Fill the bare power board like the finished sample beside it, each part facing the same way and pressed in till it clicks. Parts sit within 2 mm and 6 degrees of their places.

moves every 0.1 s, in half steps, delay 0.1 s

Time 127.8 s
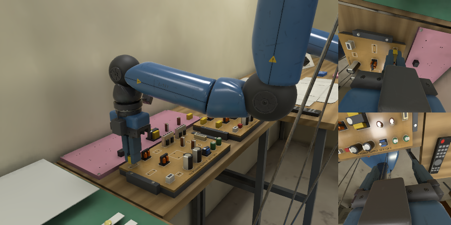C520 R590576488500600500561500579094e640529427 L473591410500600500421500561011e544538375

L500506500
L500504500
L500502500
L500502500
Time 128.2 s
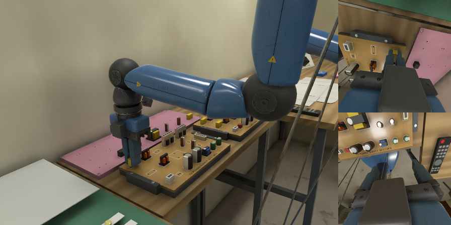C520 R590576488500600500561500579094e640529427 L473592410500600500421500561011e544538375

L500502500
hold
hold
L500508500
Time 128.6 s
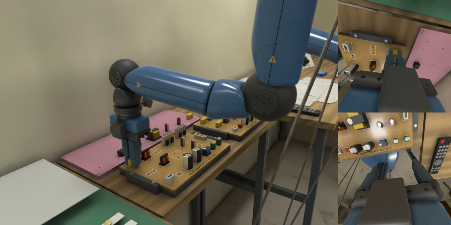C520 R590576488500600500561500579094e640529427 L473592410500600500421500561011e544538375

L500516500
L500518500
L500522500
hold
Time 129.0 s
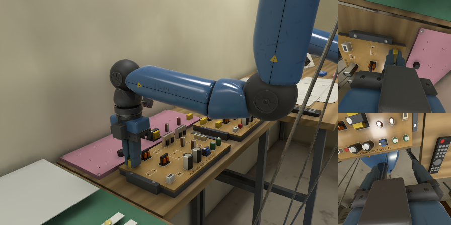C520 R591576488500600500561500579094e640529427 L473593410499600500421500561011e544538375

hold
hold
L500526498
L500532498
